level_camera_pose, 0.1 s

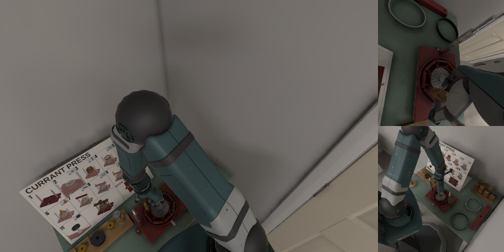R -180 795 298, -45 88 -16, 89 45 0, 25, tips 17 19 106, 16 74 107, 6 44 72. Base. Camera 875, 0 72 69, 100 0 0
R455699325455588484589545500025t500500500i500500500m500500500 B500500500

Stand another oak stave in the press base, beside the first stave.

R455699325455588484589545500024t500501500i500499500m500500502
